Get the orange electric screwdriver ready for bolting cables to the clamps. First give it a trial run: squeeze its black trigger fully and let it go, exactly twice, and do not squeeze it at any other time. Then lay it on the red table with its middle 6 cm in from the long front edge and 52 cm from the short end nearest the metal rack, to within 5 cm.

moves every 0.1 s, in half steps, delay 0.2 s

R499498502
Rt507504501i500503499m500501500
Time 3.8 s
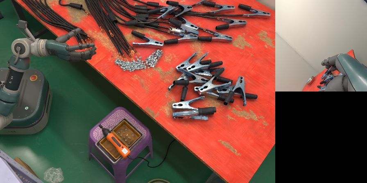C559 R459670407583500556555483418096t515488623i521606624m504606625r487607622l472604602e368733355

Rt537527501i501509496m500509499r500504499
Rt557557487i503525486m500522495r499513495l497504497
Rt549581466i505530479m500538483r497528485l494509493
Rt509586453i504527478m500535480r496530480l490516486
Rt485559465m501521484l491516485
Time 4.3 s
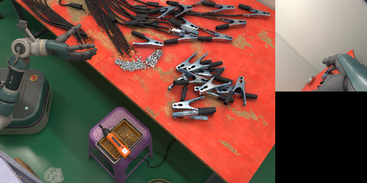C559 R459670407583500556555483418088t553514623i522616620m504617624r487612620l471605602e369733355

Rt479529483i501505495m501508492r498509492l495507492
Rt488509496i499500500m500500499l498502497
Rt495494506i493477517m499475516r500489509l499499501
Rt492479512i490443526m499425515r502449521l502477512
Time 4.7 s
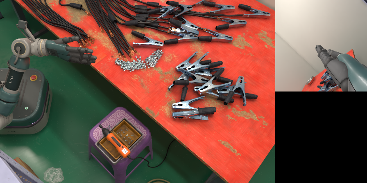C559 R459670407583500556555483418031t563599577i526639602m505651606r483642600l462619590e369733355

Rt483465511i494423518m501401479r505410499l510438506
Rt472457500i498440504m503429453r506416459l515426476
Rt474465493i501469497m502471460r506454450l511451456
hold
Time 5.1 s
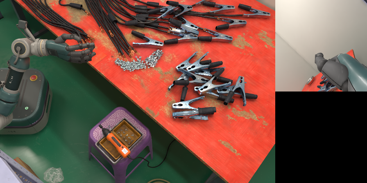C559 R459670407583500556555483418000t549581588i516584629m504572619r484586619l466588605e369733355

Rt492492496i500497499m500498493l503499486
Rt496496499i500495499r500500495l501500496
R498510496498504506500t497497499
R502528486494508516500i501496499m500500499
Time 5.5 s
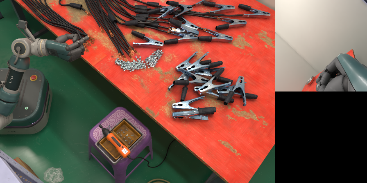C559 R459670407583500556555483418000t524547581i517553626m506544578r490540570l477539561e369733355

R507546477489514525500
R512558471488518529500i500499500e497486485
R514566468487520531500
R514570465487522531500
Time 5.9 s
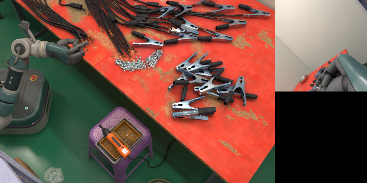C559 R460676404586510551552485416000t521544580i518548625m506543575r490540566l478539560e368732354

R514574462487524531500
R517578462488524529500e502500501
R518582460488526527500e500504503
R518584460489530525500e502508510
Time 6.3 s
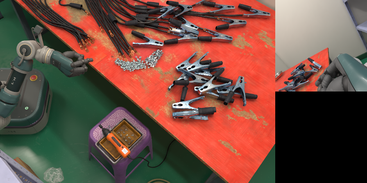C559 R463691396588533536541488410000t521544580i517547624m506543575r490540566l478539560e368731353

R518590460491532524500e503516518
R519592459490532521500e503520521
R519596459493534518500e503524524
R519596456496536515500e505524528
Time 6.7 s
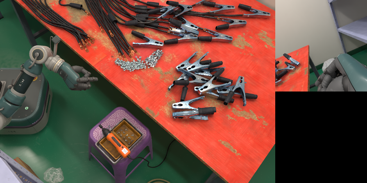C559 R467710386585550515524488404000t521544580i517547624m506543575r490540566l478539560e368732355

R516596456498538512500e504524532
R515596455499538510500e506524534
R511594452502538507500e506522534
R510596454502536507500e507522535
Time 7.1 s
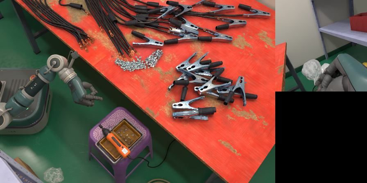C559 R471730376580560493501487401000t521544580i517547624m506543575r490540566l478539560e369737361

R507594454504534508500e512518536
R506592458502534510500e517514538
R504578467501530511500
R504564483500526513500
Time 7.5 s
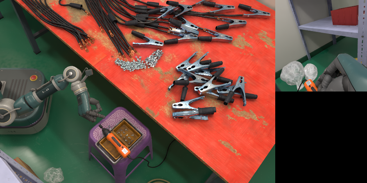C559 R473751365572564474477488404000t521544580i517547624m506543575r490540566l478539560e371742368

R501540493501516508500
R498518499499508504500
hold
R499498502500500500500
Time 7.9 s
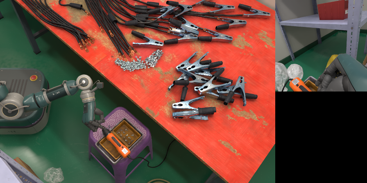C559 R473765360561570463461486409000t521544580i517547624m506543575r490540566l478539560e376743375

hold
R507506498
R519520493
R534534487
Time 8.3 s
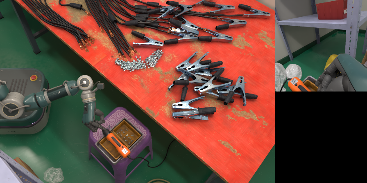C559 R473766359561570462460486410000t521544580i517547624m506543575r490540566l478539560e376743376

R544542482500498500500
R538540485
R525536489
R511528496
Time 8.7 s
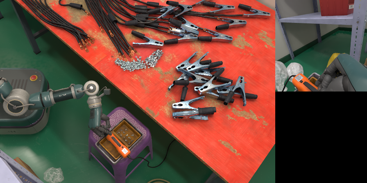C559 R481773356561570462460486409000t521544580i517547624m506543575r490540566l478539560e380742379

R503522500
R499520502
R499520502
R499524502
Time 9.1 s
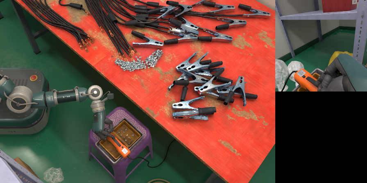C559 R483779355561570463460486409000t521544580i517547624m506543575r490540566l478539560e383741382

R499528502
R499526502i499503501
Ri499503501
hold
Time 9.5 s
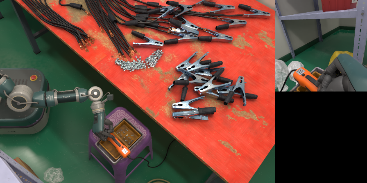C559 R483781355562569462460486409000t521544580i518545624m506543575r490540566l478539560e383741384

Ri499504501
hold
hold
hold
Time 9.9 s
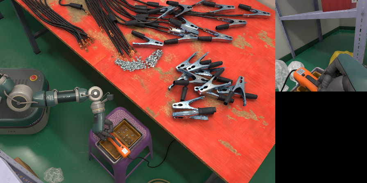C559 R483781355562569462460486409000t521544580i518546624m506543575r490540566l478539560e383741384

Ri499505502
hold
hold
Ri499506502
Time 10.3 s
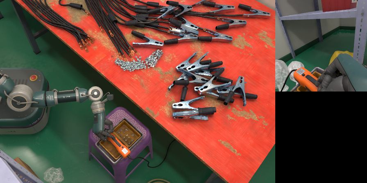C559 R483781355562569462460486409000t521544580i518546624m506543575r490540566l478539560e383741384

R497514500
R497498500i498506502
R498482499e500494487
R498468499e500492482
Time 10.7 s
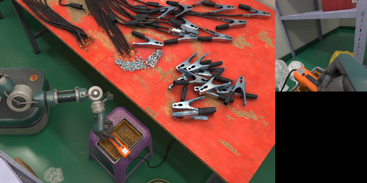C559 R483781355562569462460486409000t521544580i518547624m506543575r490540566l478539560e383741384

R496472499e499494486
R496486499i500499500
R497510500i500497499
R499522502
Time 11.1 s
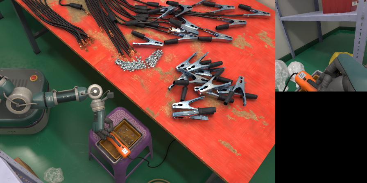C559 R483776355561570463460486409000t521544580i517551626m506543575r490540566l478539560e383741381

R500522503
R499520502i500499500
R497524503i500499500
R499528502
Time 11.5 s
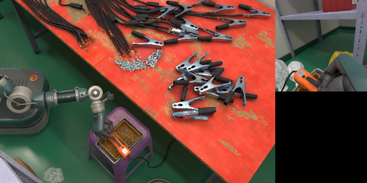C559 R483780355561570462460486409000t521544580i517548625m506543575r490540566l478539560e383741382

R499528502
Ri500501500
hold
R499524504
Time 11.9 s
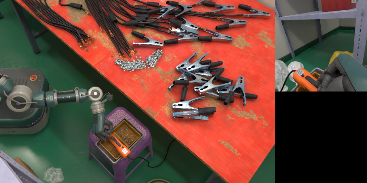C559 R483781354562569462460486410000t521544580i518546624m506543575r490540566l478539560e383741383

Ri499503501
Ri499504501
hold
Ri499502501
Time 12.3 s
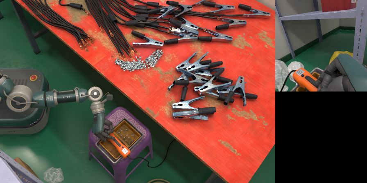C559 R483781354562569462460486410000t521544580i518547624m506543575r490540566l478539560e383741383

Ri498506502
Ri499501500
hold
Ri499502500
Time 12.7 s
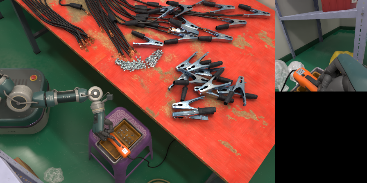C559 R483781355562569462460486409000t521544580i517548625m506543575r490540566l478539560e383741383

Ri499501500
R497522503
R497506503499500502500
R500480503492498501500
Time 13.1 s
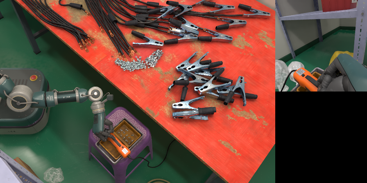C559 R483781354562569462460486409000t521544580i518546624m506543575r490540566l478539560e383741383

R503454503486498498500
R504438501483496496500
R503442500484498494500i500501500
R500472500
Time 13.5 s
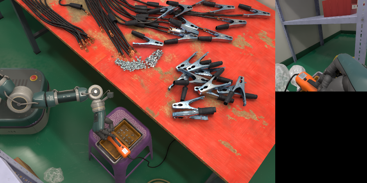C559 R484776354563566458461480410000t521544580i518546624m506543575r490540566l478539560e383741382

hold
R499498502i500501500
Ri500502501
Rt500501503i499506502m500500501
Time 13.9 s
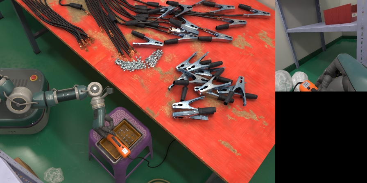C559 R484770354564562455461475411000t521544580i518545623m506543575r490540566l478539560e383740381

Rt499498519i498517504m500501512r500499505l500499501
Rt496479539i498535505m498517536r499500525l501497516
Rt495456539i502549500m498540546r498526550l498513540
Rt496449522i503540498m498554534r497563547l494548545
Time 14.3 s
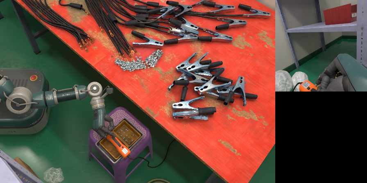C559 R484770354564562455461475411000t520543593i517555626m506543583r490539570l478538561e383740381

Rt498464504i502526496m499541514r498564526l492565523
Rt500485498i503513497m500520502l496546502
Rt500495498i502507498m501511499r500514498l500522493
Ri502504499m501507499l501508496
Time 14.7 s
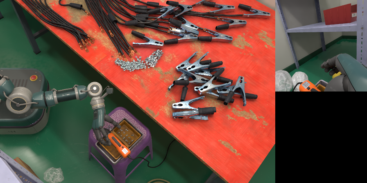C559 R484770354564562455461475411093t515491624i519600626m503598626r487600623l471591608e383740381

hold
hold
Rt500499500
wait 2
R500502500t500503501i500499500m500499500r500499500
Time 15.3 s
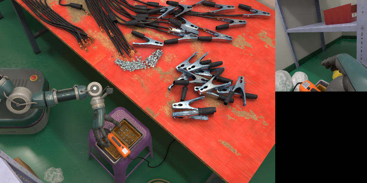C559 R484770354564562455461475411096t515488623i521606624m504606625r487607622l472604602e383740381

R505522494t500512502i500494501m500493500r500494500l500497502
R513542488t500517501i500489501m500488500r500488500l500492504
R518552481i500492499m500488500r500489500
R520548480t500510500i500494499m500488500r500489500
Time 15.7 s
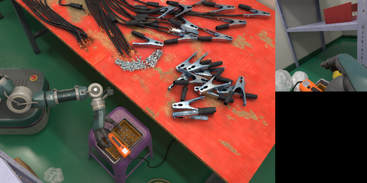C559 R485773353564562455461476411090t515495624i521599626m504601625r487603622l472602603e384740382

R513542485i500493499m500490500r500489500l501494503
R508534491t500504500i500495500m500495500r500496500l501491503
R503526497i500496500m500497500r500496500
R500518500t500502500i500499500m500499500
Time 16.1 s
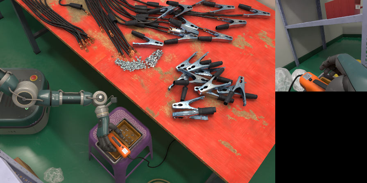C559 R489783349564562455461476411065t515508625i521588625m504587625r487588622l472593608e389738387

R499510502t500507500i500497500m500498500
Rt500501500i500499500m500499500
Rt500498500i500498500
Rt500501500i500497500m500497500r500498500l500497500
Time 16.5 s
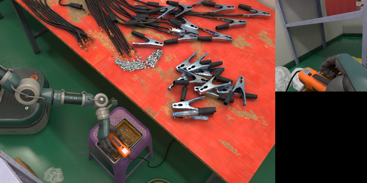C559 R489787349564562455461476411057t515513624i521585625m504585625r487585622l473587609e391737390

Rt500508500i500492500m500492500r500492500l500491500
R497498500t500511500i500488500m500488500r500488500l500488500
Rt500511500i500488500m500488500r500488500l500489500
Rt500510500i500498500m500488500r500487499l500488500
Rt500498500i500502500m500488500r500487499l500488500
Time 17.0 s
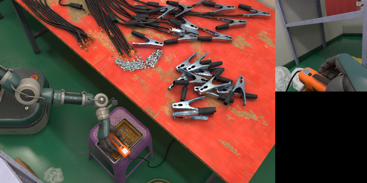C559 R489787349564562455461476411044t515518625i521578626m504577625r487578622l473578609e391737390

Rt500505499i500494499m500500499r500497500l500498500
Rt501519495i500486498m500498498
Rt502531490i500482496m500496497
Rt501523493i500486497m500496498
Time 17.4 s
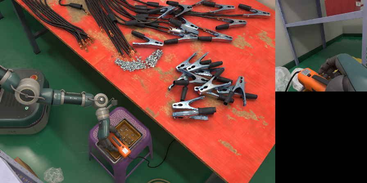C559 R489787349564562455461476411037t516520625i521576626m504568626r487564621l472565609e391737390

Rt502522494i499484497m500494498
Rt502521494i499483496m500492497
Rt502524493i499480496m500490497r500498500l500498500
Rt502525492
Rt503526492i499480495m501490497
Ri499479495
Rt503527491
